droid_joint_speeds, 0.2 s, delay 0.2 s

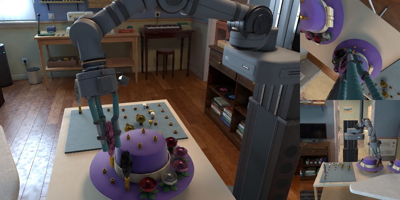R joints -44 38 67 54 -1 77 -103, 634 255 955, -11 32 -94, 97 -18 -17, 26. Torso joints 863. Camera 652 831 1336, -20 -89 -41, -98 22 0

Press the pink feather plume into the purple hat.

[0.01, -0.02, 0.05, -0.02, 0.02, -0.04, 0.01, 0.87, 0.000]
